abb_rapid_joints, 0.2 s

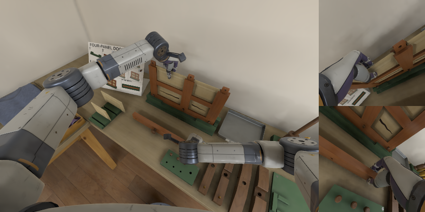R joints 51 33 -99 114 13 -97 120, 421 -126 30, 3 -1 -100, 87 -50 3, 19, tips 14 32 126, 22 66 128, 3 66 128, -10 41 66, -21 39 60. L joints 78 13 -75 65 61 -62 23, 703 -13 261, 0 0 -100, -87 50 0, 5, tips 16 -34 125, 20 -54 125, 4 -54 124, -10 -40 66, -22 -39 59. Torso joints 830. Base. Head 4 50. Camera 127 5 697, 64 5 -77, 7 -100 0
T_ROB_R: MoveAbsJ [50.6,33.3,-99.0,114.4,12.7,-97.4,119.9], vmax, fine, tool0;
T_ROB_R: g_MoveTo 18.7;
T_ROB_R: Set_thumb [14.1,32.4,126.2];
T_ROB_R: Set_index [21.8,66.0,127.8];
T_ROB_R: Set_middle [3.4,66.0,128.4];
T_ROB_R: Set_ring [-9.7,40.5,65.9];
T_ROB_R: Set_little [-21.3,39.0,59.9];
T_ROB_L: MoveAbsJ [78.2,13.0,-74.9,65.3,60.5,-61.8,22.8], vmax, fine, tool0;
T_ROB_L: g_MoveTo 5.3;
T_ROB_L: Set_thumb [15.6,-33.9,125.1];
T_ROB_L: Set_index [20.3,-54.1,124.7];
T_ROB_L: Set_middle [3.9,-54.2,124.5];
T_ROB_L: Set_ring [-9.6,-40.2,66.2];
T_ROB_L: Set_little [-21.5,-39.2,59.2];
Set_torso [829.6];
Set_base [0.0,0.0,0.0];
Set_head [4.1,50.1];

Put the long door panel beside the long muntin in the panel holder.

T_ROB_R: MoveAbsJ [50.6,33.3,-99.0,114.3,12.7,-97.3,119.9], vmax, fine, tool0;
T_ROB_R: g_MoveTo 3.7;
T_ROB_R: Set_thumb [13.7,52.5,120.2];
T_ROB_R: Set_index [21.1,56.0,125.5];
T_ROB_R: Set_middle [4.2,53.9,124.1];
T_ROB_R: Set_little [-21.1,39.0,60.0];
T_ROB_L: g_MoveTo 0.0;
T_ROB_L: Set_thumb [16.0,-61.8,115.2];
T_ROB_L: Set_index [20.0,-43.3,119.9];
T_ROB_L: Set_middle [4.5,-46.5,120.4];
T_ROB_L: Set_ring [-9.6,-39.7,65.5];
T_ROB_L: Set_little [-21.4,-39.3,59.2];
Set_base [-0.1,-0.1,0.0];
